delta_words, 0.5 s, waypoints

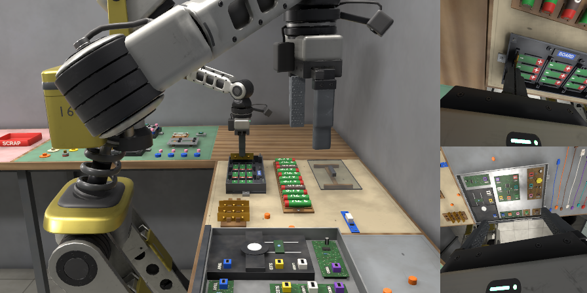R 114 134 548, 0 100 0, 7 0 -100, 110. L 61 400 1326, -1 100 1, -5 1 -100, 1. Base. Camera 449, -1 27 96, 100 3 0

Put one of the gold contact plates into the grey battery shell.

R right 0 L left 2 down 3 near 4 tipright 1 close 1 B500500500
